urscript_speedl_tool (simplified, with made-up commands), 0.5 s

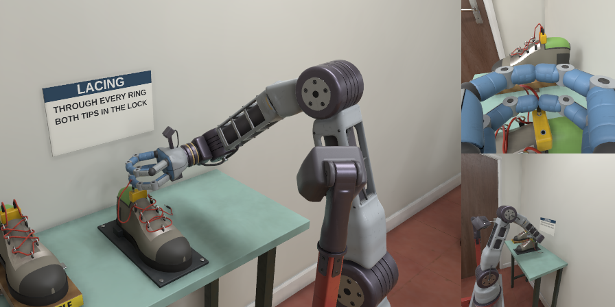R -234 511 973, -84 14 -52, -52 3 85, 0, tips 18 -8 130, 18 4 132, -18 7 130, -18 -8 130. Base. Camera 697, 1 41 91, 100 -2 0

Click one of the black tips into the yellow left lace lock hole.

speedl(in_tool([-0.003, 0.000, 0.000, 0.00, 0.00, 0.00]), a=5)
rq_move(238)
set_thumb([0.000, -0.020, 0.004])
set_index([0.000, 0.033, 0.006])
set_middle([0.000, 0.022, 0.006])
set_ring([0.000, -0.021, 0.006])
set_base([0.000, 0.000, 0.000])
